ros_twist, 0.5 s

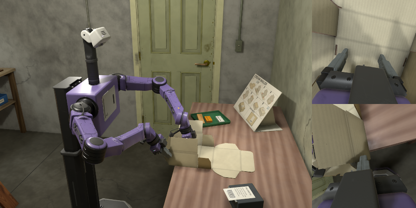R 478 -117 883, 52 29 -81, -6 -93 -37, 0. L 597 27 838, 32 0 -95, -1 -100 0, 94. Base. Camera 720 -1456 1736, -20 90 -38, 98 21 -3

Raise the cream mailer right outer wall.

right_twist: {linear: {x: -0.001, y: -0.006, z: -0.002}, angular: {x: 0.00, y: 0.00, z: 0.00}}
right_gripper: {position: 0.000}
left_twist: {linear: {x: 0.000, y: 0.000, z: 0.000}, angular: {x: 0.00, y: 0.00, z: 0.00}}
left_gripper: {position: 0.094}
cmd_vel: {linear: {x: 0.000, y: 0.000}, angular: {z: 0.000}}
